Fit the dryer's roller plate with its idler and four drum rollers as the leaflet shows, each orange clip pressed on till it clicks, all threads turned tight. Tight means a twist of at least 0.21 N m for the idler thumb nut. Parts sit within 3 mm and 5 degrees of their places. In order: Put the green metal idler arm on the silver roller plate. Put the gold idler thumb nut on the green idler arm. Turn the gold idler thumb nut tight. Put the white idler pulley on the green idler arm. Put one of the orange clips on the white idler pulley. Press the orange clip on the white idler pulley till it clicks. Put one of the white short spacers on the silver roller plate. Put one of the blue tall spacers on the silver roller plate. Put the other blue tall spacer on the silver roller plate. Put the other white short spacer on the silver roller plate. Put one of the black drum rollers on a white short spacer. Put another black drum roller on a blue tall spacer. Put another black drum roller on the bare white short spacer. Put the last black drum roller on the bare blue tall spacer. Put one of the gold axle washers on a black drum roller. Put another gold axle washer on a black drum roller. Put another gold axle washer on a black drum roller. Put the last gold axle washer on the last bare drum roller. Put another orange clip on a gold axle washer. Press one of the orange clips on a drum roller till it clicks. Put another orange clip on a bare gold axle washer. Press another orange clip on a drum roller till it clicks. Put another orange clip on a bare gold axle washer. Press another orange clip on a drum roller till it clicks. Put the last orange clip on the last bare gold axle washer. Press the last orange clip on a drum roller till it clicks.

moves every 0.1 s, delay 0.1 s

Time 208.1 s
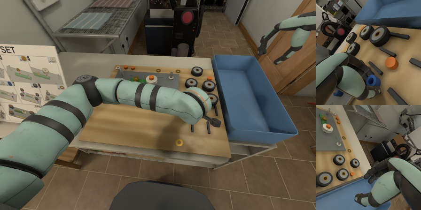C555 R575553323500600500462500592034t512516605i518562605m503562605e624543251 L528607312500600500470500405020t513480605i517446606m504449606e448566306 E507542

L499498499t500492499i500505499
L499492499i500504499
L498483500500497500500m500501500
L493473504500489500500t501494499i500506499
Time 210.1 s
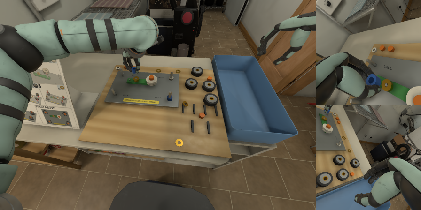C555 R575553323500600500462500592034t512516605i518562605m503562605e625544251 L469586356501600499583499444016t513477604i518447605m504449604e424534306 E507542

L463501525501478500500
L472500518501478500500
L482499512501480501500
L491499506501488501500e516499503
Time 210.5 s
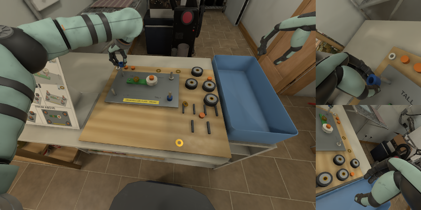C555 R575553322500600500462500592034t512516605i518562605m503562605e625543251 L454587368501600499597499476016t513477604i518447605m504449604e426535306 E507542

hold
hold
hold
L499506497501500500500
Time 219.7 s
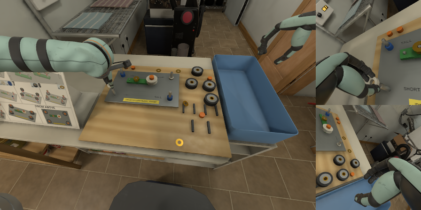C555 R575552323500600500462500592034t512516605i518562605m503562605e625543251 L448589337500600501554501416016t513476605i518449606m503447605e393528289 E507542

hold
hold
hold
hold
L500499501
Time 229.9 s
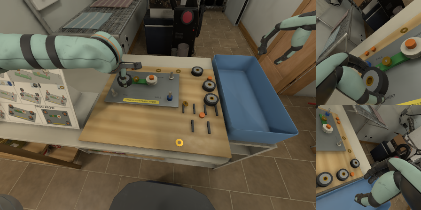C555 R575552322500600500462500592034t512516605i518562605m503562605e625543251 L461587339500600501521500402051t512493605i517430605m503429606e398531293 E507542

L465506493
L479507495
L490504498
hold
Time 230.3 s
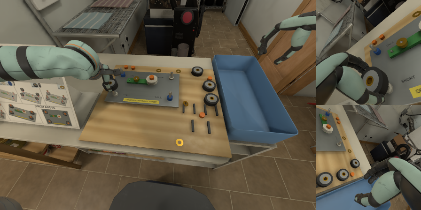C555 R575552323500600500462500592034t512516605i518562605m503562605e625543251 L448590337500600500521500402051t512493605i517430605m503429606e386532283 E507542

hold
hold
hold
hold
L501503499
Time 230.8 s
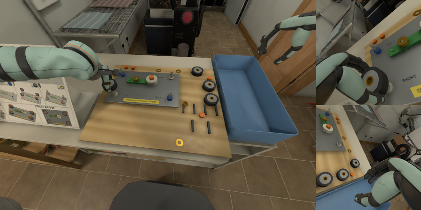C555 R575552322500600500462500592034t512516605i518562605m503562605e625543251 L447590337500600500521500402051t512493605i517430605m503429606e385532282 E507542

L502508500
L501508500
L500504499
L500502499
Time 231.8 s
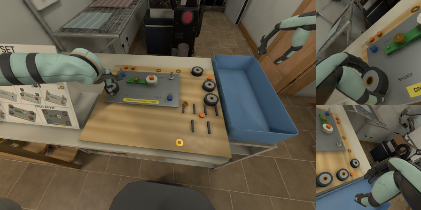C555 R575552322500600500462500592034t512516605i518562605m503562605e625543251 L448595338500600500521500402051t512493605i517430605m503429606e386534284 E507542

hold
L499504499
L499510499
L500513499
L500512499
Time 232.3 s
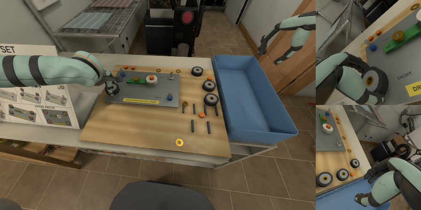C555 R575552323500600500462500592034t512516605i518562605m503562605e625543251 L448597338500600500521500402051t512493605i517430605m503429606e386536284 E507542

L500508499
L500504499
hold
hold
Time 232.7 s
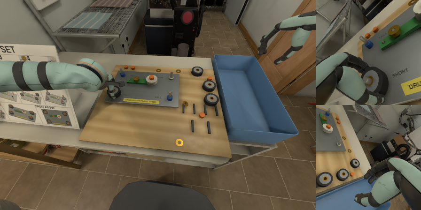C555 R575552322500600500462500592034t512516605i518562605m503562605e625543251 L448602338500600500521500402051t512494605i517430605m503429606e386538285 E507542

hold
Lt501494500i500504500m500502500
Lt500499500i500500501m500500501
Lt500501500i500499500m500499500
Lt500502500i500499500m500498500
Lt500502500i500498499m500498499
Lt500503500i500497500m500497500
Lt500508500i500491500m500491500
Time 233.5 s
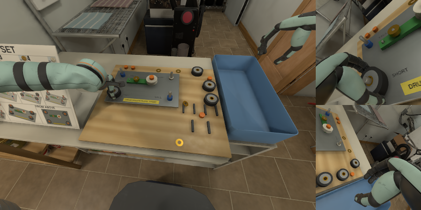C555 R575552323500600500462500592034t512516605i518562605m503562605e625543251 L448602338500600500521500402056t512496605i518428606m503427606e386538285 E507542

Lt501506500m500492500
hold
hold
hold
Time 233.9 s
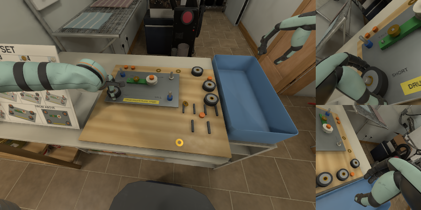C555 R575552323500600500462500592034t512516605i518562605m503562605e625543251 L448602338500600500521500402071t513502605i518419606m503419606e386538285 E507542

L500497499
L500492499
L501482499
L510474500500504500500
L524469501500511500500
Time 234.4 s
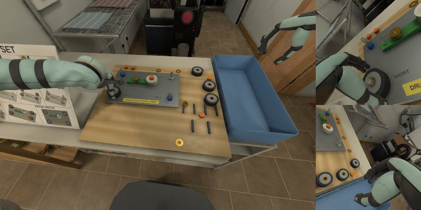C555 R575552322500600500462500592034t512516605i518562605m503562605e625543251 L448598338500600500522500402071t513502605i518419606m503419605e386536284 E507542

L537472503500515500500
L546481504500515500500e525495522
L552489504500515500500
L554494504500516499500
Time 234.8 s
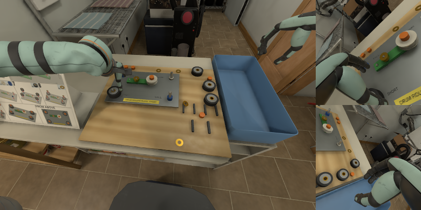C555 R575552323500600500462500592034t512516605i518562605m503562605e625543251 L463588339500600500502500400071t513502605i518419606m503419605e394533290 E507542

L554497504501516499500
L554500504501516499500
L554502504501516499500
L553504504501516499500
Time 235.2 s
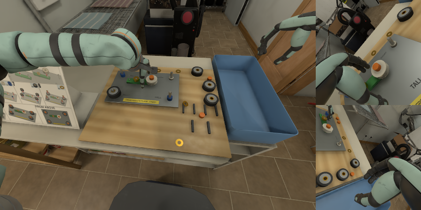C555 R575552322500600500462500592034t512516605i518562605m503562605e625543251 L488587341500600500478500402071t513502605i518419606m503419605e409535301 E507542

L553505505500516499500
L553506505500516499500
L553507504501516499500
L552507504501516499500
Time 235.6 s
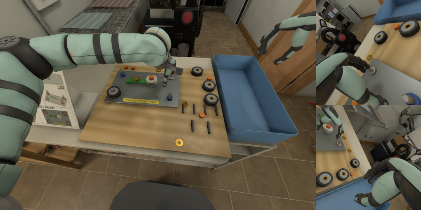C555 R575552322500600500462500592034t512516605i518562605m503562605e625543251 L512589343499600499455499411071t513502605i518419606m503419605e428541307 E507542

L552507505501515499500
L552508505501515499500
L552508504501516499500
L552508505501516499500
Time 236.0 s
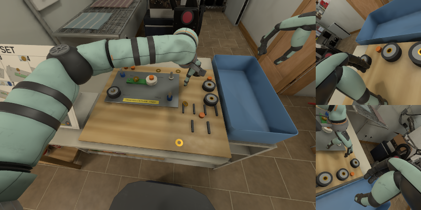C555 R575552322500600500462500592034t512516605i518562605m503562605e624543251 L535593346499600499435498424071t513502605i518419606m503419605e449547308 E507542

L545506504501515498500
L533504503501515498500
L519502502502512499500
L506501500
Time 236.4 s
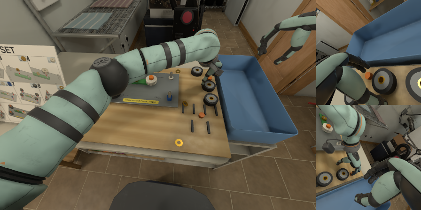C555 R575553322500600500462500592034t512516605i518562605m503562605e624543251 L555596347499600499418499442071t513502605i518419606m503419605e470552303 E507542

L499499499501501499500
hold
hold
hold
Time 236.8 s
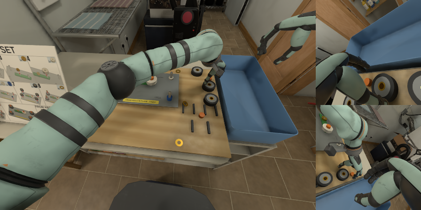C555 R575552322500600500462500592034t512516605i518562605m503562605e624543251 L558596348500600500415500447071t513502605i518419606m503419605e472553301 E507542

hold
hold
hold
L497508498t500495500i500504500m500504500
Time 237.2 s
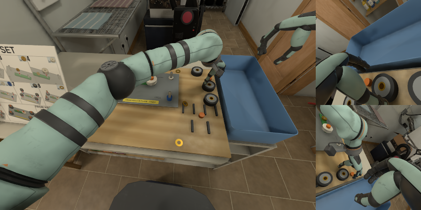C555 R575553322500600500462500592034t512516605i518562605m503562605e624543251 L558597348500600500416500446071t513502605i518419606m503419605e472553302 E507542

L496518498
L497518499m500505500
L498515499t500496500i500504500m500505500
L498510498t500496500i500504500m500505500
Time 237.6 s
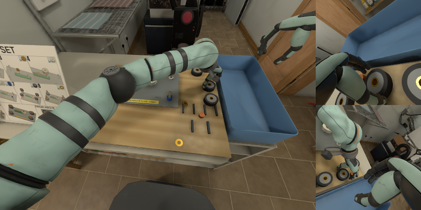C555 R575553322500600500462500592034t512516605i518562605m503562605e624543251 L557604348500600500416500446062t513497605i518423606m503423605e472556301 E507542

L498506498t500496500m500505500
Lt500496500i500504500m500505500
L499500498t500496500i500504500m500505500
Lt500501500i500499500m501500500
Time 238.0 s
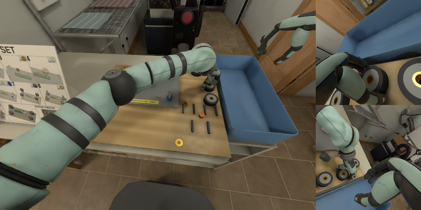C555 R575552322500600500462500592034t512516605i518562605m503562605e624543251 L557607348500600500416500446054t513494605i518427606m503428606e472558301 E507542

Lt500496500i500501500m500501500
L498498498t500491500i500504500m500502499
Lt500488499i500507500m500504499
hold
Lt501489499i500507499m500505499
L498497499i500507500
L495491499e499494502
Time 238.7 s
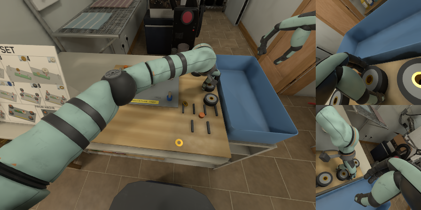C555 R575552322500600500462500592034t512516605i518562605m503562605e624543251 L557607348500600500416500446052t513492604i518428605m503429605e472558301 E507542

L491484500500497500500
L479479502500486500500
L468477504500476500500
L458478507500472500500
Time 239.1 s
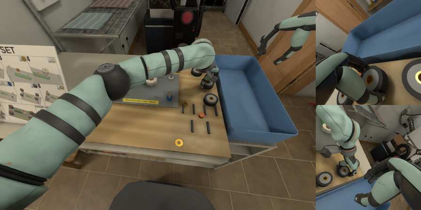C555 R575553322500600500462500592034t512516605i518562605m503562605e624543251 L552602349500600500421500439052t513493604i518428606m503429605e466554304 E507542

L451479509500471500500
L448482509499470500500e467480506
L447485509499470500500e470480503
L446487509500470501500
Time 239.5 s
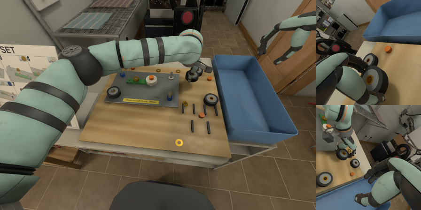C555 R575553322500600500462500592034t512516605i518562605m503562605e624543251 L535594352500600501450501414051t513493604i518428606m503429605e450545308 E507542

L446488509500471501500
L446489510500471501500
L446490510499470500500
L446492510499470500500
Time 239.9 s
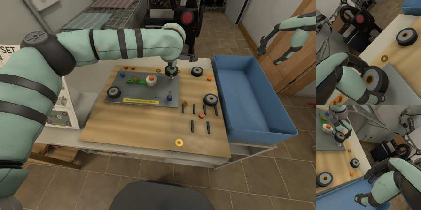C555 R575553323500600500462500592034t512516605i518562605m503562605e625544251 L509589357500600501498501400051t513493604i518428606m503429605e438538308 E507542

L446493510500470501500
L446494509500470501500
L446494509499471501500
L446495510499471501500
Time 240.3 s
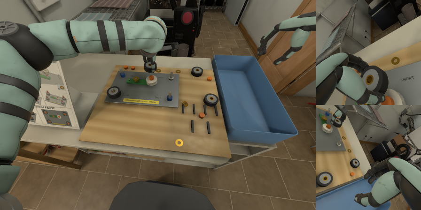C555 R575553323500600500462500592034t512516605i518562605m503562605e625544251 L486587362501600501542500409051t513493604i518428606m503429605e428533306 E507542

L446498510500470501500
L447500509500470501500
L451501508500470500500
L463502506500470500500
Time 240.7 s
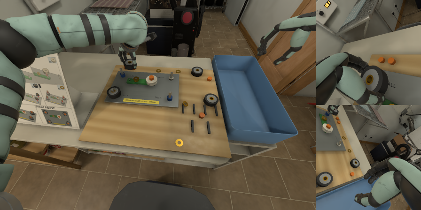C555 R575553323500600500462500592034t512516605i518562605m503562605e625544251 L463587367500600500577500437051t513493604i518428606m503429605e423530305 E507542

L476502504500473501500
L488500501500484501500
L496498499500494501500
hold
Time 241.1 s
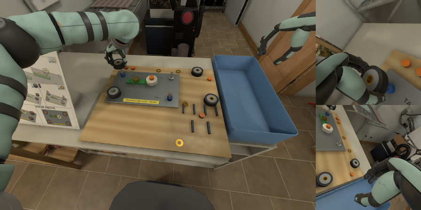C555 R575553322500600500462500592034t512516605i518562605m503562605e625543251 L451588369500600500595500469051t513493604i518428606m503429605e425530305 E507542

hold
L500504499501500500500
L501510499
L500509499501500499500
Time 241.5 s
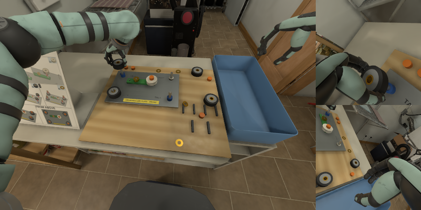C555 R575553322500600500462500592034t512516605i518562605m503562605e625544251 L451589369500600500595501470051t513493604i518428606m503429605e426531305 E507542

L500504499
L499502498
L499502498
L499501499
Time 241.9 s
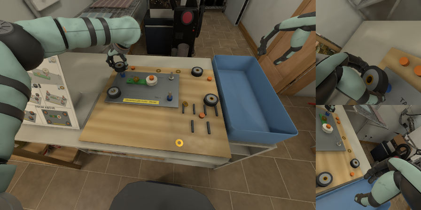C555 R575553322500600500462500592034t512516605i518562605m503562605e625543251 L452592369500600501595500470051t513493604i518428606m503429605e426532306 E507542

hold
hold
Lt499489500i499507500m501505500
L500499498
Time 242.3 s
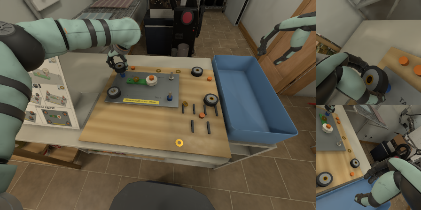C555 R575553322500600500462500592034t512516605i518562605m503562605e625544251 L452593369500600501595500470051t514493604i518428606m503429605e426533306 E507542

L500504498
L499510499
L499512499
L499511499
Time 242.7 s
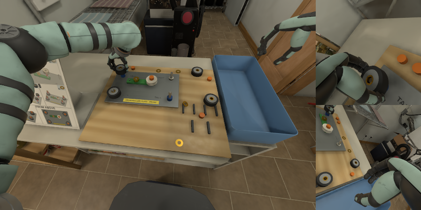C555 R575553322500600500462500592034t512516605i518562605m503562605e625544251 L452597369500600501595500470052t513493605i518428606m504429605e426534306 E507542

L499508499
L500504498
L500501498
hold
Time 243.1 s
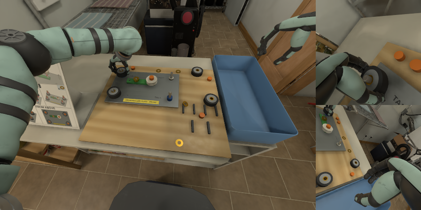C555 R575553322500600500462500592034t512516605i518562605m503562605e625544251 L452600369500600501595500470052t513493605i518428606m504429605e426537307 E507542

hold
R494505510t501498500i500503500m500502500 Lt501491500i499505500m500503500
R488513522t501492500i500508500m500508500 Lt500497500i500502500m500501500
R483522530t500487500i500513500m500513500 L499499499t500501500i500499500m500499500
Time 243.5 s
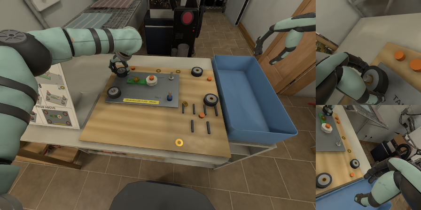C555 R573555326500600500462500592036t512515605i518564605m503563605e624545253 L452600370500600501595500470052t513493605i518428606m503429606e426537307 E507542

R480529535t500484500i500516500m500516500 L499496499t500501500i500499500m500499500
R479532536t500488500m500512500 L499489499t500502500i500498500m500498500
R479532536 L500480497500503500500t500502500i500498500m500497500
R480532536 L503472488500515500500t500506500i500494500m500493500
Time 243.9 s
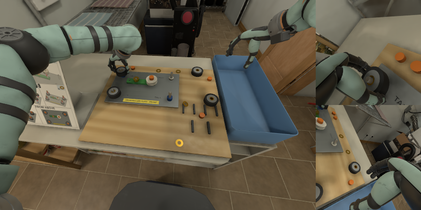C555 R565568341500600499462501592068t513499605i518580606m503580605e616553265 L452597369500600501595500469056t513495605i518426606m503427606e426536306 E507542

R480532536 L507467478500526500500m500493500
R479532535 L509465472500530500500t500505500
R479532536 L510466470500531501500
R479532537 L511468468499532501500
